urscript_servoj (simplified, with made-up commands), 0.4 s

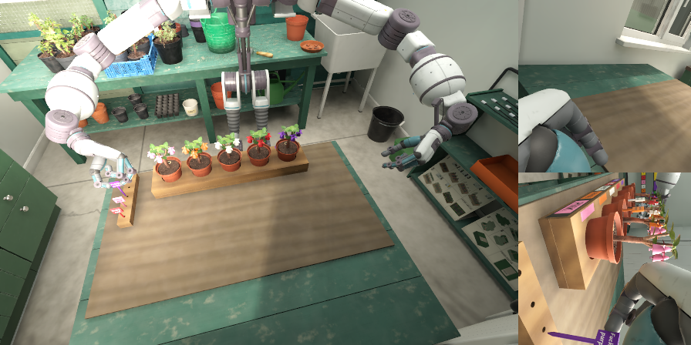R joints 39 64 -34 84 124 -48 -132, 737 -457 115, 79 14 -60, -14 99 4, 12, tips 24 34 133, 26 79 135, 9 54 80. L joints 68 63 -74 60 147 -65 -33, 690 486 110, -26 -71 -65, -94 34 0, 21, tips 21 -29 154, 22 -87 155, 9 -54 93. Torso joints 558. Base. Camera 1236 -17 733, -64 4 -76, 8 100 -1
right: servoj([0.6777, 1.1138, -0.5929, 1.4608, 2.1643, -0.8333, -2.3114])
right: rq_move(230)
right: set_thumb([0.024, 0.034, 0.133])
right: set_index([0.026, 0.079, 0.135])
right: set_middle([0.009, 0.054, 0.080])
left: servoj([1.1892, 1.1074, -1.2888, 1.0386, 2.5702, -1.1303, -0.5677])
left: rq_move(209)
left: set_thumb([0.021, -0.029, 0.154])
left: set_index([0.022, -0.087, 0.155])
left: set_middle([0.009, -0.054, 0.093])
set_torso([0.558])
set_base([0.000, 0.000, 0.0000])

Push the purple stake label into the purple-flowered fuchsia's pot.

right: servoj([0.7888, 1.1904, -0.5957, 1.5488, 2.1370, -0.8765, -2.1442])
right: rq_move(255)
right: set_thumb([0.025, 0.041, 0.130])
right: set_index([0.027, 0.070, 0.132])
right: set_middle([0.009, 0.056, 0.078])
left: servoj([1.1882, 1.1058, -1.2893, 1.0361, 2.5702, -1.1309, -0.5684])
left: rq_move(210)
set_base([0.000, 0.000, 0.0003])
